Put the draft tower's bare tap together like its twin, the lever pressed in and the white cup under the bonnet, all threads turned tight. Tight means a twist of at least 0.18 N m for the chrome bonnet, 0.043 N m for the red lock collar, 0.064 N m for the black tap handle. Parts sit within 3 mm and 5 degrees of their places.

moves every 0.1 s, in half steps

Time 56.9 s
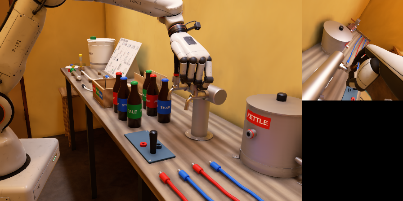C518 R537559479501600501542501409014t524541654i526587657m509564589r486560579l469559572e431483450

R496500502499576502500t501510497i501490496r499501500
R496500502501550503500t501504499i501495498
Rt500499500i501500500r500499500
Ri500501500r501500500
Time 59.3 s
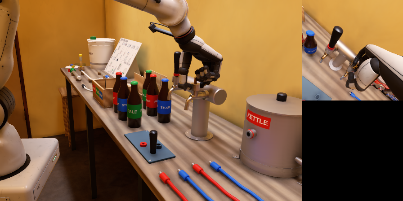C518 R538559480500600499579500561021t524537655i524596656m509561606r486557594l470555584e417473430

R500498500503444499500
R500498500502438501500
R500498500502430501500
R499498502502422501500
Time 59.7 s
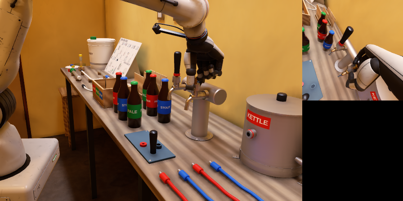C518 R538558480501600500542500591021t524537655i524596656m509561606r486557594l470555584e428477430

R498498499502416501500
R497500501501416503500t500504500i500495500
R497500501501420503500t501505500i501495500
R497500501500436504500i501495500
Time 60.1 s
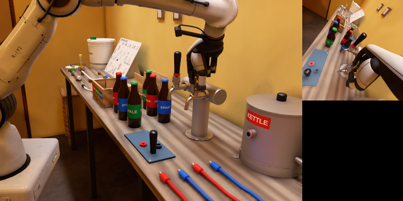C518 R538558481503600501481500598017t524539655i524593657m509561606r486557594l470555584e446488432

R498500499500466504500t500498500i501495500
Ri500495500
Rt499499500i500499500
R498498499t500504498i500497498m500501499r500500499
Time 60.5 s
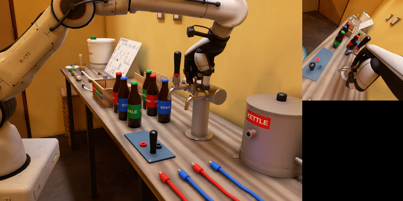C518 R538559481501600501467500594016t524538655i525589657m509561606r486557594l470555584e451493433

Rt500509497i501493496m500500496r500500496l500501497
Rt501512496i502490495m500499495l501500496
R498496499500512500500m500500495r500500496l501501496
R499498497500542500500t501512496i502490496m500500495r500500496l501501496
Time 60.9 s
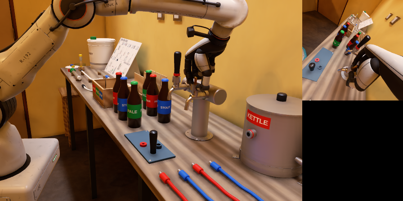C518 R538559481500600500470500596013t524540654i525587655m509561600r486557589l470556580e451493433

R498498496501566498500m500500496r500501496
R499498494501580498500t501511497m500500496r500501496l500501497
R499498494501586498500m500500496r500501496l500501497
R498500496499582497500m500500496r500501496l500501497
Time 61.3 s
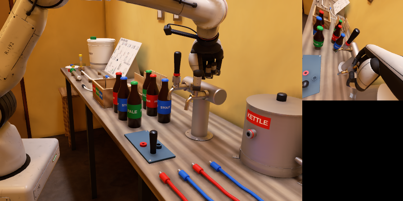C518 R538559480499600500527500596013t523541654i525587656m509561595r486558584l470558576e434480430

R496500495500576496500t502511496m500500496r500501496l500501497
R496500495500568496500
R496500495499560497500m500502498r499502498l500501498
R495500497498556496500
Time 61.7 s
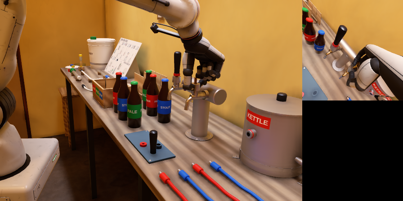C518 R538559480499600501572500570013t523541654i525588656m509562590r486559580l469559573e420474430

R495500497498552496500
R495500497498548499500
R495500497498546499500
R495500497498546499500
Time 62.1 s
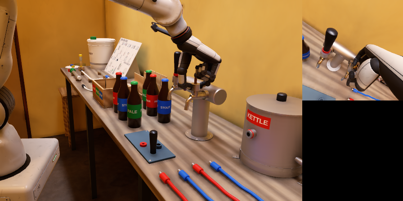C518 R538559479500600501593500538013t523541654i525588656m509563590r486560580l469559572e413472431

R494500498498546499500
R494500498498548499500
R495500497497550501500
R494500498497556501500
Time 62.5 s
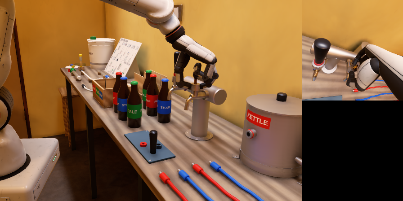C518 R538559479500600502600500502013t523542654i525588656m509563590r486560580l469559572e412472432

R494500498497566501500
R494500498497574501500t503510497m500501499r500501499
R494500498497582501500
R494500498497586501500
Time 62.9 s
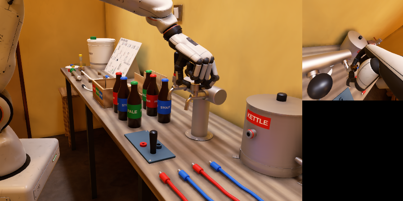C518 R537559479501600502586501448014t524541654i525588656m509564589r486560579l469559572e418474439

R494500501496588502500
R494500501496588502500
R494500501498584503500
R494500501499580502500
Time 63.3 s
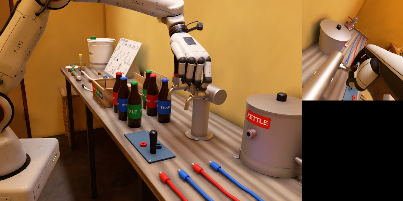C518 R536559479501600501536501407014t525541654i525588656m509564589r486561579l469559572e433484451

R496500502499568502500t501507497i501492497
R497500501498538503500t500502499i500498499
Rt500499500i500501500
R496498500501500503500t500499500i500501500
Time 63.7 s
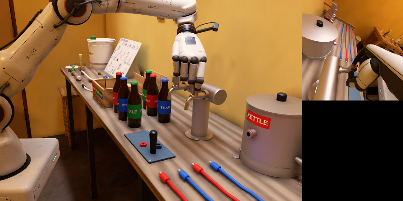C518 R536559480501600500505500400015t524540654i525589656m509564589r486561579l469559572e442493456

R497498498502492501500t500498500i500501500
R498498496500466500500t500497500i500502500
R500496496500440500500t499495500i499506499m500499503r500499502l500499502
R499494497501426498500t500497500i499506499m500498509r500499505l501498505
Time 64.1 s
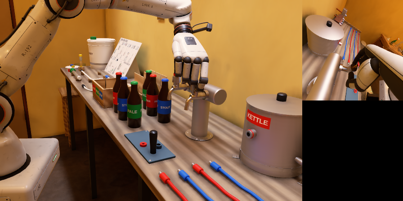C518 R536559480500600500529500404020t524537654i525593656m509564590r486560580l469559572e436487453

R500496496501420498500t500499500i499504500m500497511r500498505l502496506
R499496497499416497500i500501501m500499510r500498509l501498507
R500496496501412498500m500500507r500499506
R500496496502414497500t500501500r500501505l500500505
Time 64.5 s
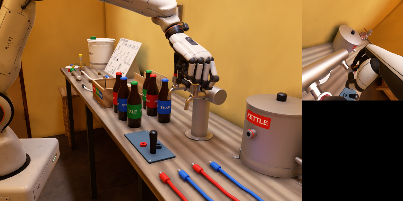C518 R537559479499600500580501440022t524536654i524597656m509562603r486558589l469556581e421476442

R500494496502418497500r500500503
R499494497502422497500m499500501r500500503
R499496497504432498500r500499502l501500501
R499496497504442498500m500500501
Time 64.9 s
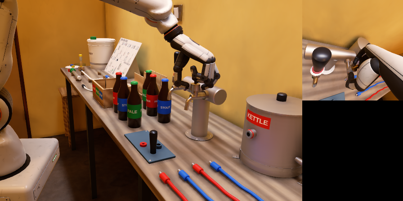C518 R537559479499600499600501495022t524537654i524597657m508562605r486558593l470555584e412472434

R502496497502448497500
R502496497501450498500
R501498498503454499500
R501498498503454499500
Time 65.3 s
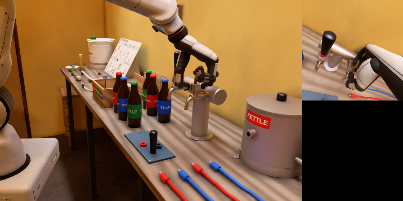C518 R538559479500600499596500528021t524537654i524597657m509562606r486557594l470555584e412472431

R501498498503452499500
R501496498503450499500
R501496498503450499500
R501498498502446501500
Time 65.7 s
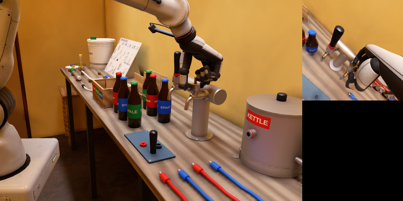C518 R538559480501600499577500564021t524537654i524597657m509562606r486557594l470555584e417473430

R500498500502442501500
R500498500502436501500
R498498499502430501500
R500498500502424501500
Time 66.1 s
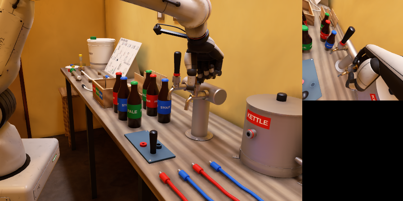C518 R538559480502600499537500593021t524537654i524597657m509562606r486557594l470555584e429478430

R499498502501418503500i500499500
R497500501501418503500t500505500i500495500
R497500501500422504500
R496500500500444504500t500499500i501495500
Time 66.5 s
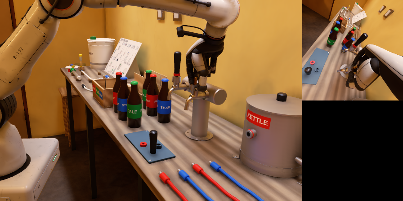C518 R538559481502600500477500597017t524539655i524593657m509562606r486557594l470555584e447490433

R497500501i500495500
R498498499501494503500i500495500
Ri501495500
R499500497499500502500i500498499
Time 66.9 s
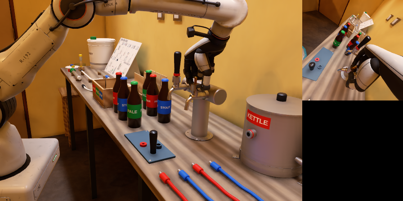C518 R538559481501600501466500594017t524537654i525588657m509562605r486557594l470555584e451493433

Rt500506499i500496498m500500499r500500499l500500499
Rt501511498i501492496m500500495r500500496l500500497
R497498498500502500500t501513496i502489495l501500496
R498498496500526500500m500500495r500500496l501501496
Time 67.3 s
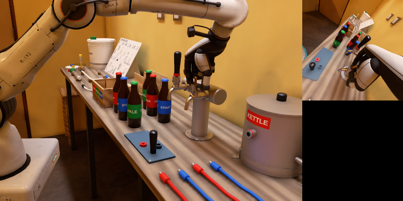C518 R538559481501600500467500594013t524540654i525587656m509562601r486557590l470556581e452494434

R498498496500558500500t501509498i501491497m500500495r500500496l501501496
R499498494501576498500t501507499i501493498r500500496
R499500494501584498500t501508498i501492497m500500496r499501496l500501497
R497502493502586497500t502510497i502490496m500500496r499501496l500501497
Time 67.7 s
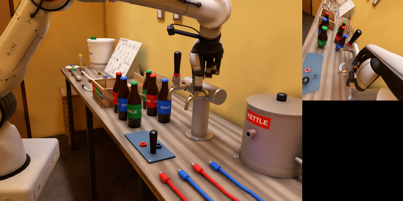C518 R538559480499600500518500598013t524540655i525587657m509562596r486557585l470557577e437482431

R496502495500580496500t502511496i502489495m500500496r500501496l500501497
R496502495500572496500m500501496r500501496l500501497
R495502497499564497500m500501497
R495500497499558497500m500502498r499502498l500501498
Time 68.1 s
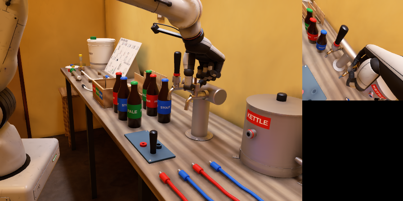C518 R538559480499600501568500573013t524541654i525587656m509563590r486558581l469558573e421474430

R495502497499552497500m500501498l500501499
R495502497499552497500
R494502498498548499500
R494502498498544499500
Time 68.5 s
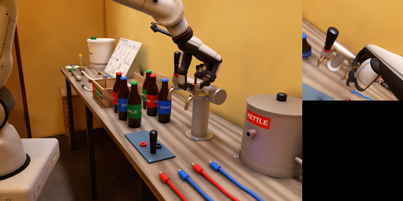C518 R538559479500600501591500542013t524541654i525588656m509564589r486560580l469559572e414472431

R494502498498546499500
R494502498498548499500
R494502498498552499500
R494502498497554501500
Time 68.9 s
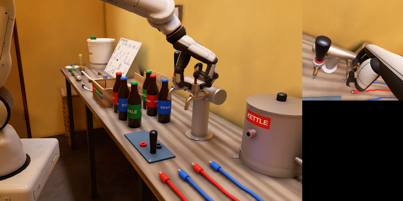C518 R538559479500600502600500507013t524541654i525588656m509564589r486560580l469559572e411472432

R493502500497562501500
R493502500498572499500
R493502500498578499500
R493502500497584501500
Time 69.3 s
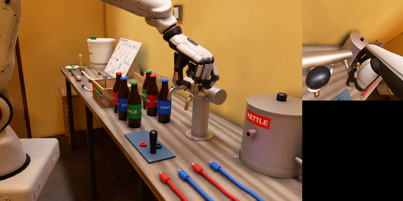C518 R537559479501600502590500456013t524541654i525588656m509564589r486560580l469559572e416474438

R494502501496590502500
R494502501498588503500
R494502501499586502500
R493502503499582502500
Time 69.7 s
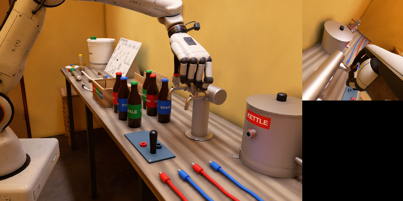C518 R537559479502600501543501410013t524541654i525588656m509564589r486560580l469559572e431483449

R496500502498574503500r500501499
R496502502500554504500t500505498i501495498r500501500
R496500502501524503500t500499500i500499500r500499500
Ri500501500r500499500
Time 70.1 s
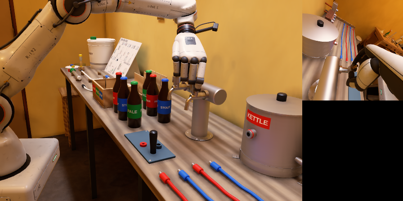C518 R536559480501600501505501400015t524541654i525589657m509564589r486560580l469559572e441492456

Rt500498500i500501500
R498498499499480502500t500498500i500501500
R499498497500452500500t500496500i500502500
R498496496501432498500i499507499m500499507r500500505l500499502
